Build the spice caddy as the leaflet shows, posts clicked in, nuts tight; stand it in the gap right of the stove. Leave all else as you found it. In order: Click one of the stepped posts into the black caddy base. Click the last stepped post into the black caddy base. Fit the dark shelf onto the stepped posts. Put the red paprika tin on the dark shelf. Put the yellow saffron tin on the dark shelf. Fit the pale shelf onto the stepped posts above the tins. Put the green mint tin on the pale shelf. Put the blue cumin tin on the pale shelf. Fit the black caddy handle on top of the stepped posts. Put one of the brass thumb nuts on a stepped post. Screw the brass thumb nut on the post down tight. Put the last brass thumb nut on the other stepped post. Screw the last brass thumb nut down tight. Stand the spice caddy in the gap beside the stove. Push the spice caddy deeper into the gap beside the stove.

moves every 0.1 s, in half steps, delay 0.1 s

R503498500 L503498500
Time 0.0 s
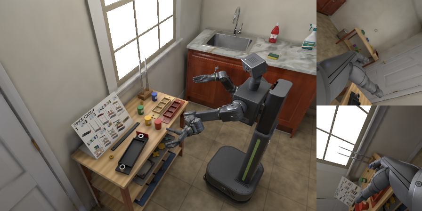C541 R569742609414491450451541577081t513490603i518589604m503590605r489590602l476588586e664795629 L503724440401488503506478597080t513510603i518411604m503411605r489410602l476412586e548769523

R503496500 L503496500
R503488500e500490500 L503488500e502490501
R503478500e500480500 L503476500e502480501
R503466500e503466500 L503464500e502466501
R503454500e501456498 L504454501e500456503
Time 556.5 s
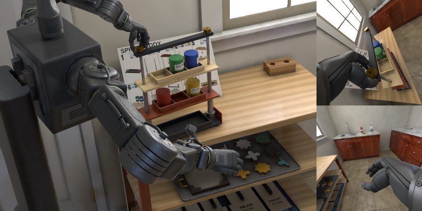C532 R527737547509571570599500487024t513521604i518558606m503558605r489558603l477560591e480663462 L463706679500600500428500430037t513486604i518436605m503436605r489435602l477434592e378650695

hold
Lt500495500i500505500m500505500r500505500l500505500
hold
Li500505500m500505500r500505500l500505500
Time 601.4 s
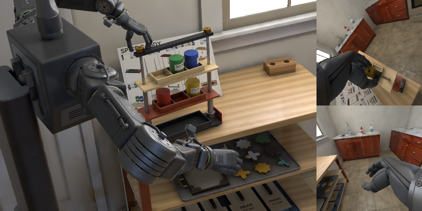C532 R527736547509571570599500487024t513521604i518558606m503558605r489558603l477560591e480664462 L463708679497600500400498498037t512486604i518435605m503436605r489435602l477434591e367656693

L502496500502380496500
L502496502502398496500e567466511
L500496502502430496500
hold
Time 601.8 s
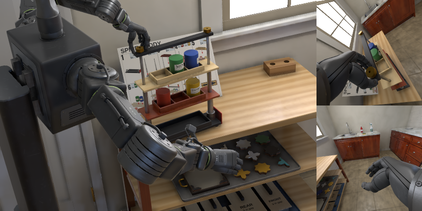C532 R527737547509571570599500487024t513521604i518558606m503558605r489558603l477560591e480664462 L463707679499600499422499438037t512486604i518435605m503436605r489435602l477434591e375653695

hold
hold
hold
hold
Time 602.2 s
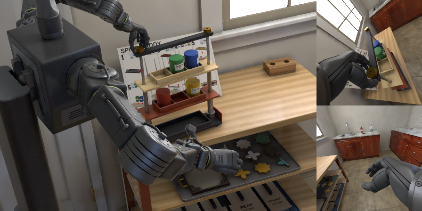C532 R527736547509571570599500487024t513521604i518558606m503558605r489558603l477560591e480664462 L463707679500600500429500430037t512486604i518435605m503436605r489435602l477434591e378651695

Lt500495500i500505500m500505500r500505500l500506500
hold
Lt500495500i500505500m500505500l500506500
Lt500496500i500505500m500505500r500504500l500504500
Lt500497500i500504500m500504500r500504500
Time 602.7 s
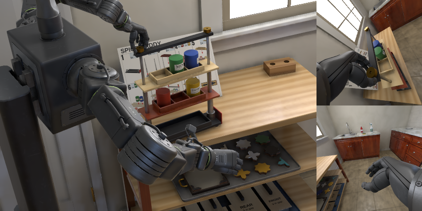C532 R527737547509571570599500487024t513521604i518558606m503558605r489558603l477560591e480664462 L463707679500600500428500430028t512481604i518440605m503440605r489440602l477440592e378651695

Li500502500m500501500r500506500l500504500
Lt501489497i499506498m500501499
Lt502480494i499511497m500504498
L498500498500506500500t502478493i499512496
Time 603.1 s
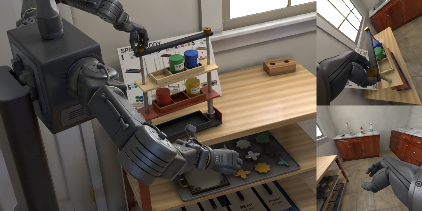C532 R527737547509571570599500487024t513521604i518558606m503558605r489558603l477560591e480664462 L463707679500600500428500430024t513480604i518442606m503443605r489446602l477444592e378651695

L498500500500520500500t502478493i500514496m501506498l500501500
L498500500500540500500i500515496r500502500l500502500
L498500500500560500500
L498500498500582500500
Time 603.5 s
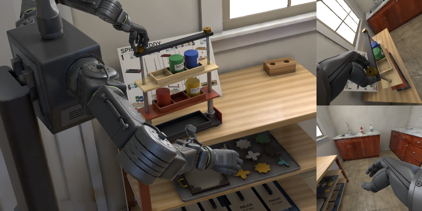C532 R527737547509571570599500487024t513521604i518558606m503558605r489558603l477560591e480664462 L463707679500600500422500437022t512478604i518442605m504444605r489447602l477446592e376652695

L498500498500602500500
L498500498500616500500
L498500498500622498500e485502495
L498500500500624498500
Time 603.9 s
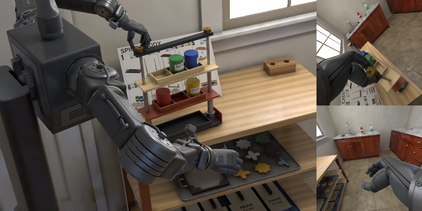C532 R527736547509571570599500487024t513521604i518558606m503558605r489558603l477560591e480664462 L463707679498600500401498486022t512477604i518442605m504443605r489449602l477447592e368656693

L498500500498626496500t503481494i499514496
L498500498498626498500
L498500498498628498500
L498500498498622498500
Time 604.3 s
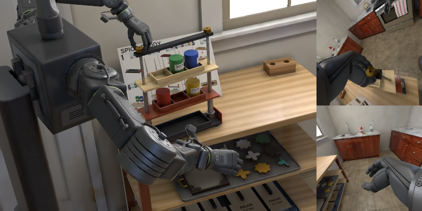C532 R527737547509571570599500487024t513521604i518558606m503558605r489558603l477560591e480664462 L463707679499600501416498554022t512477604i518442605m504443605r489449602l477447592e372654694

L498500496496610500500e585484510
L496498496498584500500
L496498496498552500500
hold
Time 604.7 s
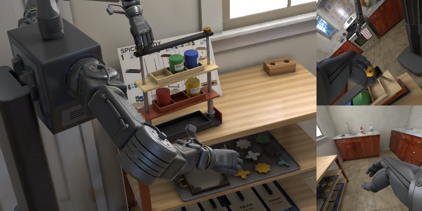C532 R527737547509571570599500487024t513521604i518558606m503558605r489558603l477560591e480664462 L464707679500600500467500594022t513477604i518442605m504443605r489449602l477447592e386652696

hold
hold
Lt503481494
L496500498500498502500t502485496i500510497m500504499
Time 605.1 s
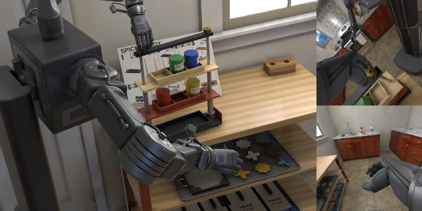C532 R527737547509571570599500487024t513521604i518558606m503558605r489558603l477560591e480664461 L464707679501600500474500596022t512478604i518442605m504443605r489449602l477447592e387652696

L496500498500492502500t501495499i500504499m500501500
L496500498500480500500t500501500i500499500m500499500r500499500l500499500
L496500498502456500500t500501500i500499500m500499500r500498500l500498500
L496500498502428500500t500501500i500498500m500498500r500497500l500497500
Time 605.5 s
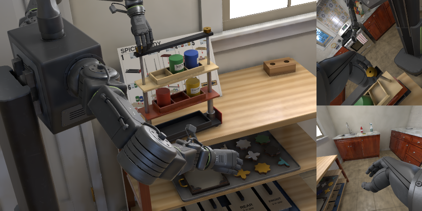C532 R527737547509571570599500487024t513521604i518558606m503558605r489558603l477560591e480664461 L464707679500600500470500595024t512479604i518441605m504443605r489448602l477447592e386652696

L496500498500400500500t501502500i500497500m500498500r500497500l500497500
L496498500500380500500t501506500i500494500m500494500r500493500l500493500e416510486
L496498498500368498500i500496500m500494500r500490500l500490500
L500496496500364498500t500504500i500499500
